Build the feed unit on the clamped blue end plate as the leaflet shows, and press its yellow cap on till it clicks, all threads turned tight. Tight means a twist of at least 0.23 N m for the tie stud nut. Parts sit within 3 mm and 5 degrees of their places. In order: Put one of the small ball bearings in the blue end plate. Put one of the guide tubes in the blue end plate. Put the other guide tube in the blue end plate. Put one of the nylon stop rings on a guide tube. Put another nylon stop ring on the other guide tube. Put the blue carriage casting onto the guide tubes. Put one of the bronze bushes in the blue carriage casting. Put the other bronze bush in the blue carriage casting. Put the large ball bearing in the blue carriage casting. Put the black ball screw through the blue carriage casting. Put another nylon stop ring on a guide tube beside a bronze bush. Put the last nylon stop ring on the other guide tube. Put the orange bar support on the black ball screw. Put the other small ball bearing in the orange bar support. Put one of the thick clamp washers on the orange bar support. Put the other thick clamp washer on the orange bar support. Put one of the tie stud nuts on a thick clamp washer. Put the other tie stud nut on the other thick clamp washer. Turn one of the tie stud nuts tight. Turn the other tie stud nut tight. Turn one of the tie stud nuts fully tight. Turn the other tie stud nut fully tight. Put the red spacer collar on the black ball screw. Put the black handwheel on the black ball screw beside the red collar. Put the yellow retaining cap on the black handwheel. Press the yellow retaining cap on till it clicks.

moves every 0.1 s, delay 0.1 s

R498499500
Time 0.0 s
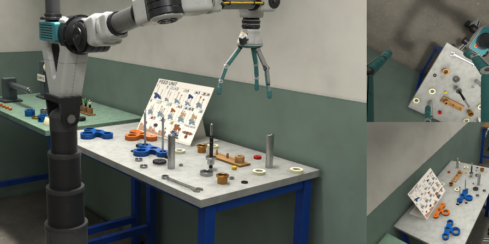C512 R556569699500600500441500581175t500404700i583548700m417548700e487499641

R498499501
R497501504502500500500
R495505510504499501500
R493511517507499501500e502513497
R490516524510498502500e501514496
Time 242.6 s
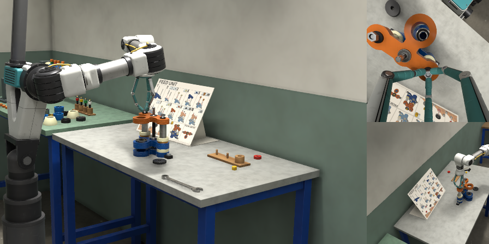C512 R460615861500600500440500580012t500488699i511506699m490508699e471550770

R500499501500576500500
R500499501500576500500e496488502
R500499500500576500500i481493492m514487493
R500499500500577500500e497488499
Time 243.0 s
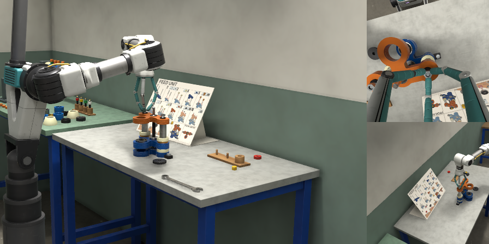C512 R460615861500600500522500598012t500488699i511505699m490507699e470547770

R500499500500577500500
R500499500500577500500e496487500
R500499500500576500500
R500499499500576500500e495485501
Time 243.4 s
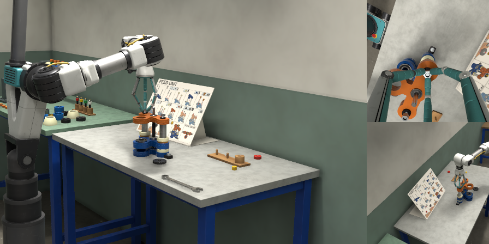C512 R460615861499600500589501545012t500487699i510505699m489506699e468543770

R500499499500576500500
R500499499500576500500i483494493m516489493
R499499499500576500500e494485500
R499499499500574500500
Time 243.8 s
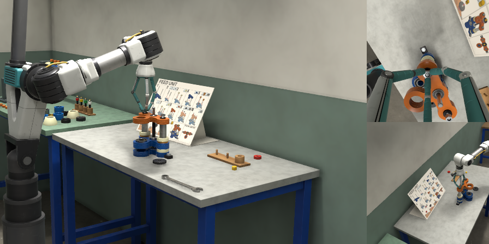C512 R460615861499600500592501460012t500487699i510506699m489506699e467538769

R499499499499561500500
R498500500499547500500e482471506
R497500499499535500500t500511496i486495495m514491494e458443515
R497500499499531499500t500513495i485494494m515490493e435426523
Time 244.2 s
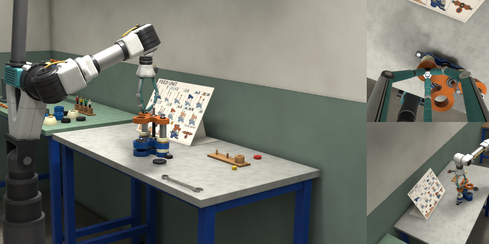C512 R460616861498600500546501411012t500487699i510506698m489506699e464532770

R498499499500529499500i483493494m516489493e427434528
R500498499500522499500m514489494e444458523
Ri481493493
hold
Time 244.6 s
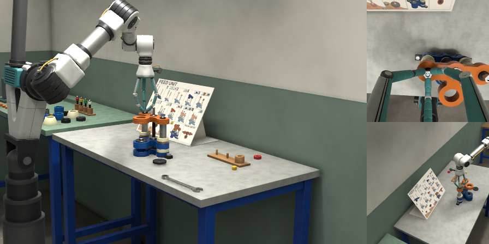C512 R460615861499600500517500401012t500488699i510506699m489507699e443510777

R500499500500501500500t500509498i488496496m511492496
R499499500t500510497m512492495
Rt500512496i487494495m515492494
R499499500500496499500t500507498i493497498m509495497
R499499500500486499500t500501500i499500500m501499500
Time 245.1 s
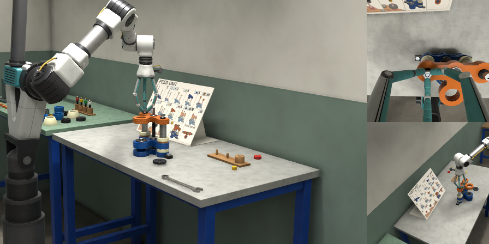C512 R460615861499600500515500401012t500487699i509506699m488506699e440508778

R499499499500471500500t500499500i501500500m499500500
R498500499500452500500t500498500i501501500m499501500
R498500500500437500500t500498500i502501500m499501500e534526488
R498499500500428500500t500498500i502501500m498502500
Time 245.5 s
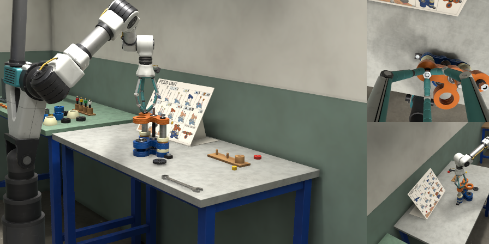C512 R460615861499600500541500409016t500485700i510507699m486506700e444510776

R499498500500426500500t500497499i503501499m497502499e531529490
R499498500500425500500i503500499
R498499501500425500500t500499500i503501500m499501500e520524497
R498499501500425500500
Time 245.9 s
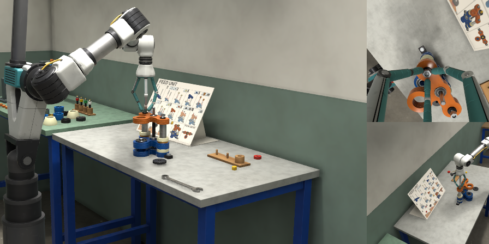C512 R460615861500600500595500470023t500481699i514508698m483508699e455519772

R499499501500425500500i502501501e516522498
R499499500500424500500m500501500
R499499500500424500500t500499500e513520498
R498499500499424500500
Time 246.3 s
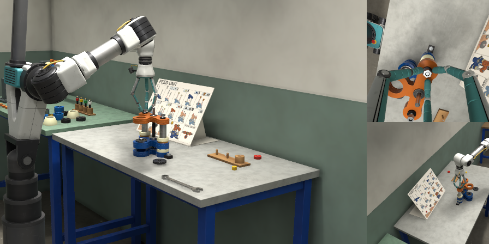C512 R460615861500600500590500544025t500481699i516509699m483509699e460526771

R498499500499425500500e511521499
R498499500499425500500e510520500
R498499500500425500500
R499499500500424500500e509519500
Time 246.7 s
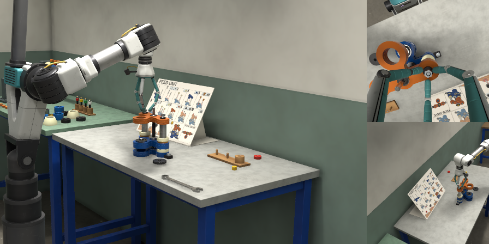C512 R460615861500600499513501599026t500480699i516510699m483510699e464533770

R498500500500424500500
R499499500500424500500e507516499
R498499500500425500500
R498498500500425500500e505513501
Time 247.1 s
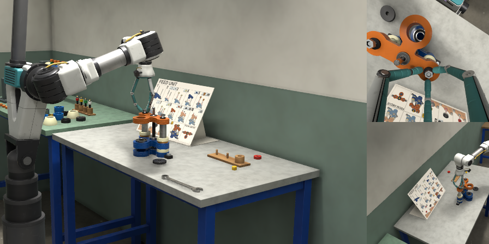C512 R460616861500600500432500574026t500480699i516510699m483510699e467539769

R498499500500425500500
R499499501500424499500e504515502
R499499500500424499500
R499499500500424500500e503512502
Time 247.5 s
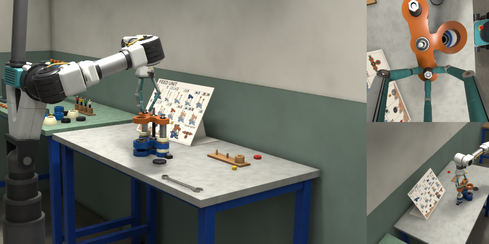C512 R460615861500600500400500496026t500480699i516510699m483510699e469543769

R499500500500425500500
R499500501500425500500
R499498500500424500500e503513500
R498498500500424499500
